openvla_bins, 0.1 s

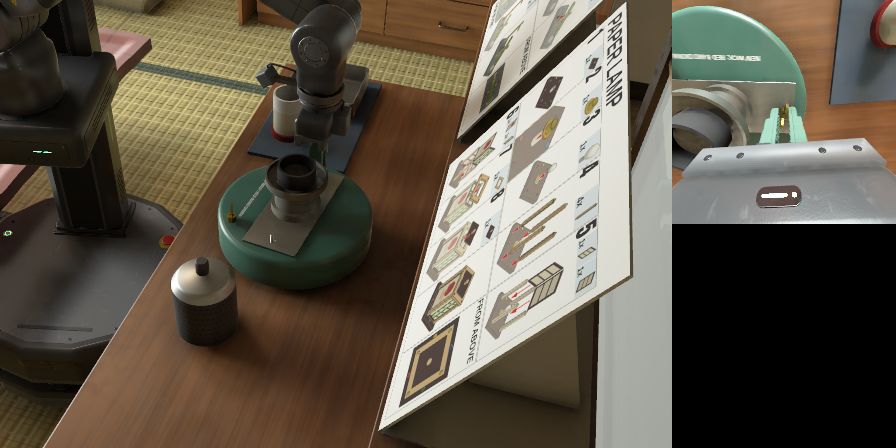R -29 -93 1230, -5 73 68, 26 -65 72, 12. Camera 849, 5 -73 -68

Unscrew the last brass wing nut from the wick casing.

128 128 128 130 96 99 16
